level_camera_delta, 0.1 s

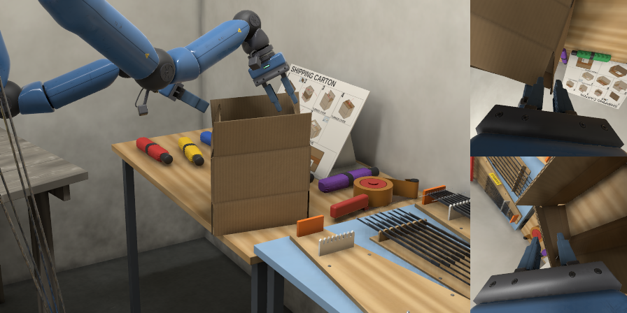R 132 516 1838, 46 87 -16, -88 47 4, 35. L -87 533 1867, 85 52 5, -16 18 97, 22. Base. Camera 821, 0 34 94, 100 0 0

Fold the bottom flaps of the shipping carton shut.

R510505499500495507500 L508504506493486496500 B500500500
